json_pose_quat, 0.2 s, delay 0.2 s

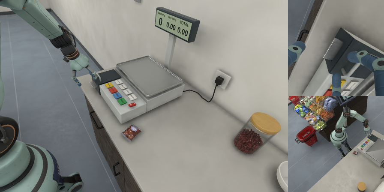R 359 308 116, 35 0 -94, 94 1 35, 70, tips 0 -67 147, 26 17 146, -26 17 146. Camera 185 -424 619, 46 59 -66, 82 -56 6
{"arm": {"position": [0.359, 0.308, 0.116], "rotation": [0.125, 0.693, 0.699, 0.123], "gripper": 0.070, "thumb": [0.000, -0.067, 0.147], "index": [0.026, 0.017, 0.146], "middle": [-0.026, 0.017, 0.146]}}

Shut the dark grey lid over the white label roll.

{"arm": {"position": [0.342, 0.307, 0.203], "rotation": [0.124, 0.693, 0.699, 0.123], "gripper": 0.142, "thumb": [0.000, -0.081, 0.147], "index": [0.071, 0.041, 0.147], "middle": [-0.071, 0.041, 0.147]}}
